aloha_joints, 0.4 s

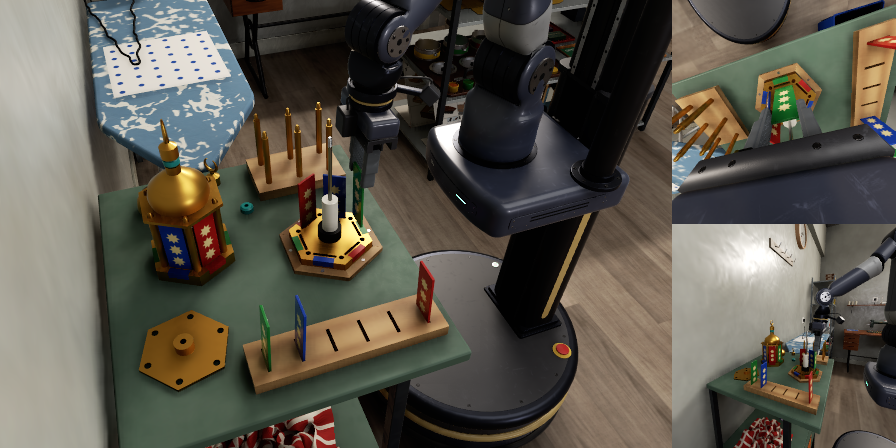R joints -20 16 106 -1 54 21, 394 117 148, 7 0 -100, 0 100 0, 37. Torso joints 480. Base. Camera 671 752 683, -25 -68 -68, -94 34 0
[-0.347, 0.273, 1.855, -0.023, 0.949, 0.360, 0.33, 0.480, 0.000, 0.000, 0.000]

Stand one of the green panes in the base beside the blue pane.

[-0.342, 0.294, 1.893, -0.031, 0.883, 0.360, 0.01, 0.480, 0.000, 0.000, 0.000]
